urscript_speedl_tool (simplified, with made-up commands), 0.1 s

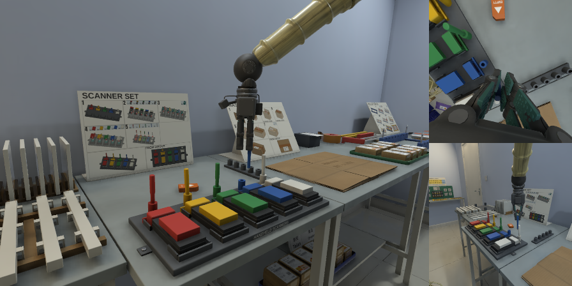R 100 151 785, 1 100 1, 14 -1 99, 11. Base. Camera 297, 0 19 98, 100 -2 0

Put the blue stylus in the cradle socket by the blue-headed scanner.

speedl(in_tool([0.050, -0.166, -0.005, 0.00, 0.00, 0.00]), a=5)
rq_move(255)
set_base([0.000, 0.000, 0.00])
